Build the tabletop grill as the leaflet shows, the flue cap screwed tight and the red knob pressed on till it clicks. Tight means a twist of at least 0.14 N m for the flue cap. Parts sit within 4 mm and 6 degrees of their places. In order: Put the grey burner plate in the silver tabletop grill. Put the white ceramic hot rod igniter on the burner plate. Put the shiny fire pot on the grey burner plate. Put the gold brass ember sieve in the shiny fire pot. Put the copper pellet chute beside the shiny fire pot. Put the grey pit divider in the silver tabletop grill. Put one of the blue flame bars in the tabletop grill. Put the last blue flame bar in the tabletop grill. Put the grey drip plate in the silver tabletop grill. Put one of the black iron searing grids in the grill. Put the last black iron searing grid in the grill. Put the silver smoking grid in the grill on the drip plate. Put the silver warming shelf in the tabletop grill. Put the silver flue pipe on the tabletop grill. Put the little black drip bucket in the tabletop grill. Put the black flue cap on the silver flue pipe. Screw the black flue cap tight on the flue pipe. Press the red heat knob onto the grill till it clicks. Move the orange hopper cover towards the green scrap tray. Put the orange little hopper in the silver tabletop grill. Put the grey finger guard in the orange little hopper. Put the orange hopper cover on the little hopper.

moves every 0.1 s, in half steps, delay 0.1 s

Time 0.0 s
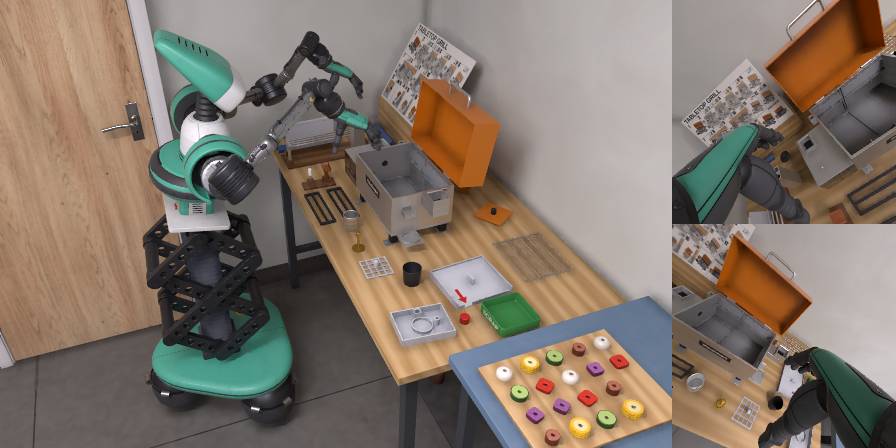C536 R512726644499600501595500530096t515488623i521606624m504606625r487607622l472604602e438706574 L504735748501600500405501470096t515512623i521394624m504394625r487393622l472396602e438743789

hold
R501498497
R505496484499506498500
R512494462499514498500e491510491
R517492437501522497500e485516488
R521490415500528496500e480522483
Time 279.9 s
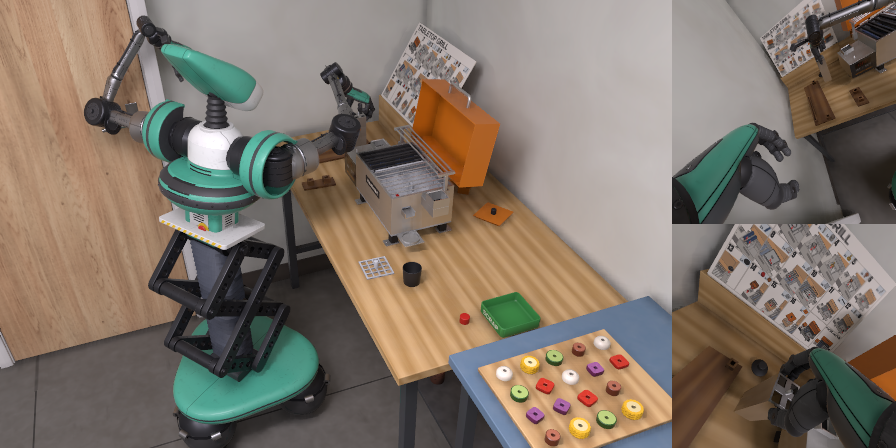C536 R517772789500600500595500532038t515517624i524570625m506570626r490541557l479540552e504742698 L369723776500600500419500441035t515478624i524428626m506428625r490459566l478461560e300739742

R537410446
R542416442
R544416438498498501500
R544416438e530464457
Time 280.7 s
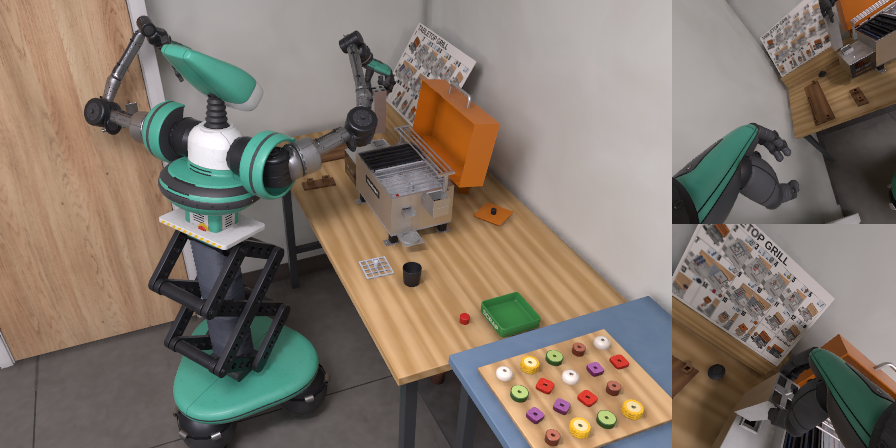C536 R536735764500600500594500533038t515518624i524570625m506570626r490542556l478541551e517727680 L369723776500600500419500441035t515478624i524428626m506428625r490459566l478461560e300739742

R543416439
R544416438
R543416436500498500500
R543418436
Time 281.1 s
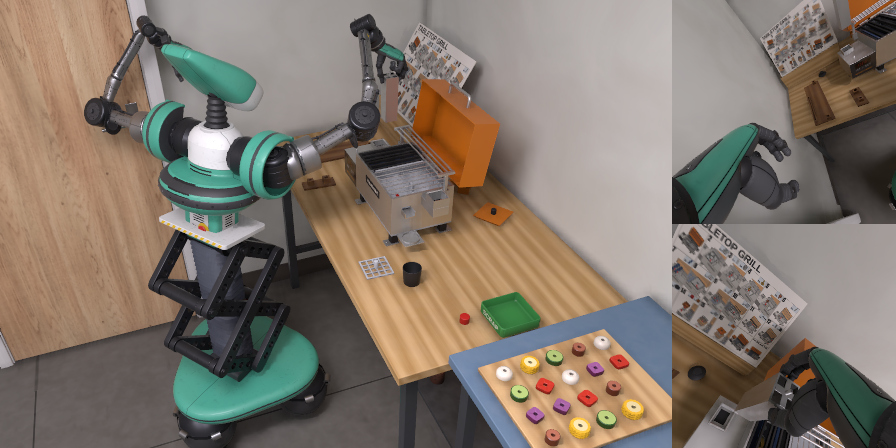C536 R545718752499600500594501533038t515518624i524570625m506570626r490542556l478541551e519720674 L369723776500600500419500441035t515478624i524428626m506428625r490459566l478461560e300739742

R543418439e495452478
R543418439e491450478
R542418437500500500500e486450482
R541426431e489458479
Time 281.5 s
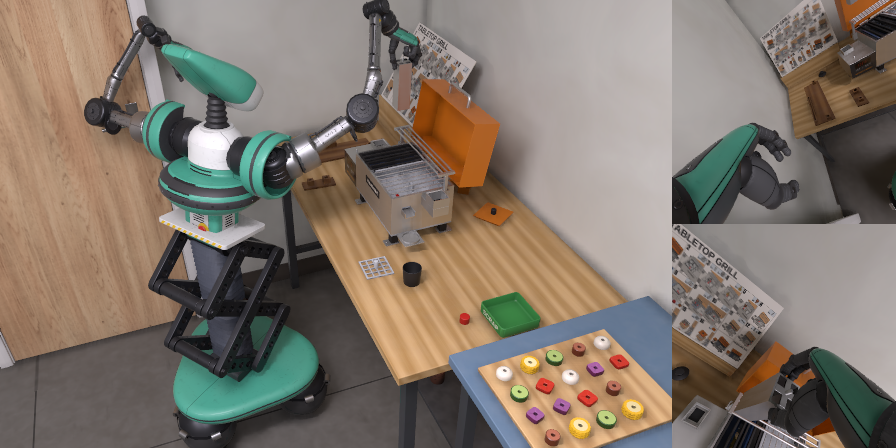C536 R554703741499600500594501533038t515518624i524570625m506570626r490542556l478541551e518713671 L369723776500600500419500441035t515478624i524428626m506428625r490459566l478461560e300739742

R538436426500498500500e493464474
R534450419e501478463
R530464412e510488454
R526478403e518496432
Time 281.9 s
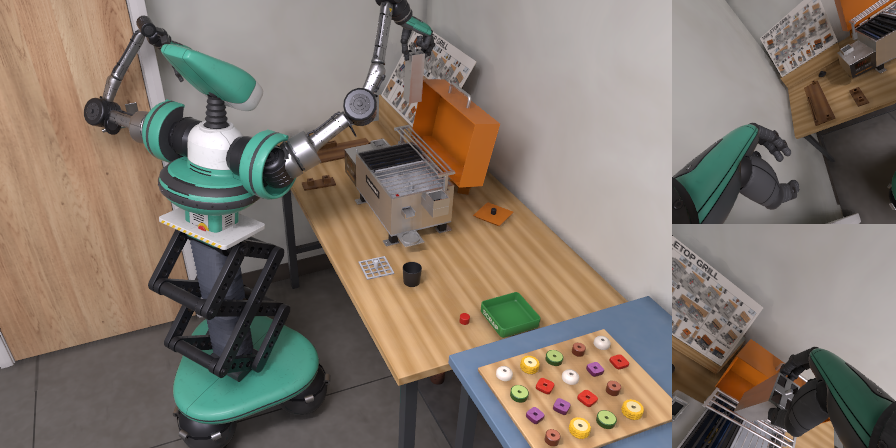C536 R562690722499600499594501534038t515518624i524570625m506570626r490542556l478541551e517705663 L369723776500600500419500441035t515478624i524428626m506428625r490459566l478461560e300739741

R522486396e518500414
R519494390t505540486r500501499l500501500e516504406
R519498390500498500500e512508410
R519498390e504510414
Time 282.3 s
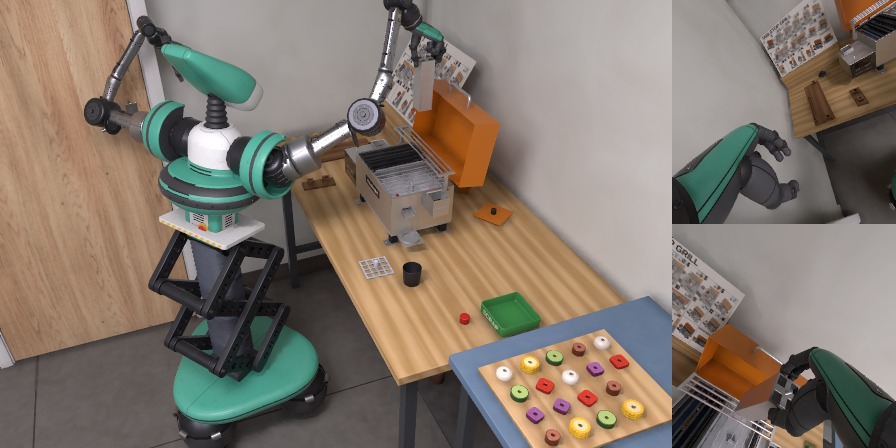C536 R566689703499600499594501534038t515517624i524570625m506570626r490542556l478542551e520705649 L369723776500600500419500441035t515478624i524428626m506428625r490459566l478461560e300739741

R519500390e499510421
R517498391e496510428
R517498391e494510433
R517502394498498501500e490512438
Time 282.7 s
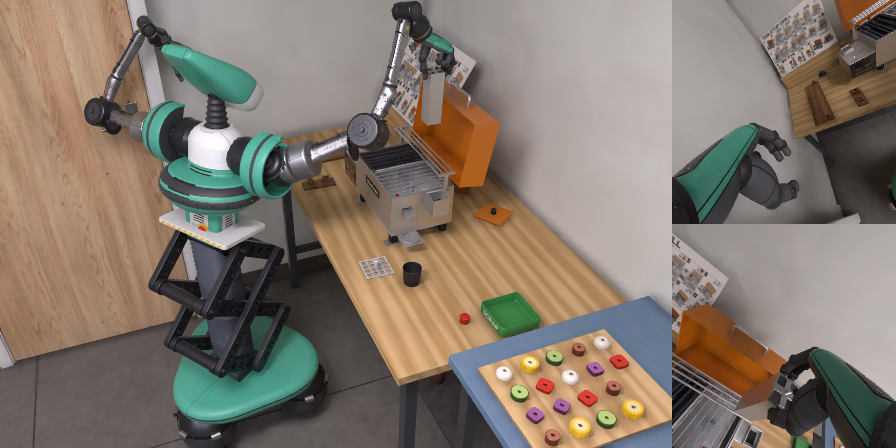C536 R571688677500600499594501535038t516517624i524570625m506570626r490543556l478542551e521708628 L369722776500600500419500441035t515478624i524428626m506428625r490459566l478461560e300739741

R518508400e488516443
R515520417
R512530433
R508548451500500500500
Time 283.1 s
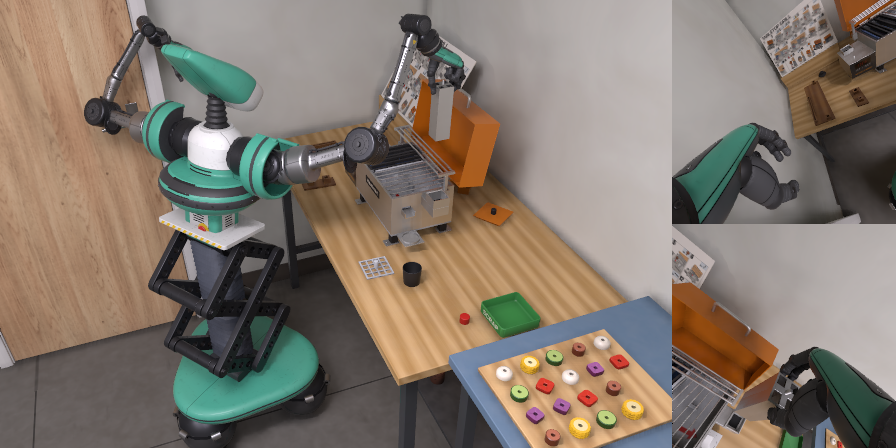C536 R574692661499600499594501535038t516517624i524570625m506570626r490543556l478542551e519711620 L369722776500600500419500441035t515478624i524428626m506428625r490459566l478461560e300739742

R505560463
R502572478
R502580490
R501586497
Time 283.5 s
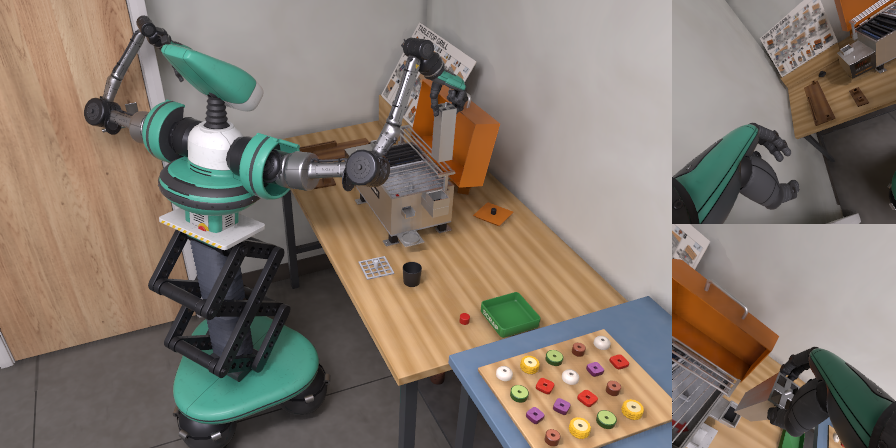C536 R576705654499600499594501535038t516517624i524570625m506570626r490543556l478542551e520723611 L369723776500600500419500441035t515478624i524428626m506428625r490459566l478461560e300739742

R499586498
R497588499t503540486i497479494
R498586501
R500570500
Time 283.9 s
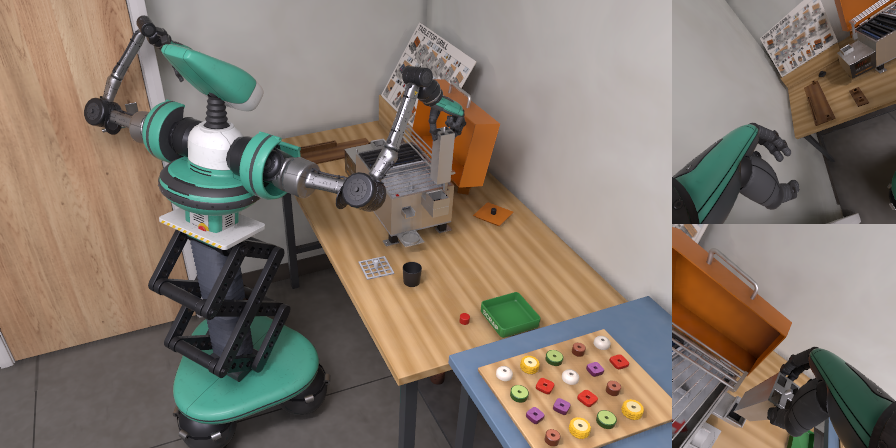C536 R576726654499600499593501536038t516517624i524570625m506570626r490543556l478542551e516739601 L369723776500600500419500441035t515478624i524428626m506428625r490459566l478461560e300739742

R500550500
R500526500
hold
hold
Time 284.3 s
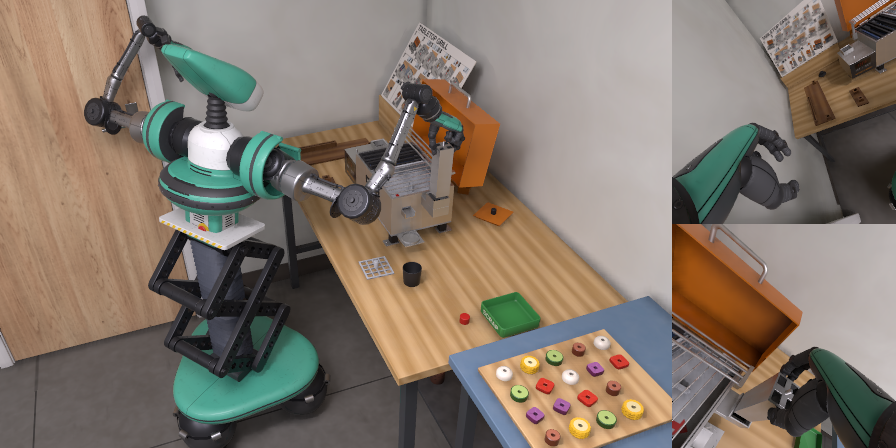C536 R576734654499600499593501536038t516517624i524570625m506570626r490543556l478542551e514743598 L369723776500600500419500441035t515478624i524428626m506428625r490459566l478461560e300739742

hold
hold
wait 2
R491500496501500497500
R487502493
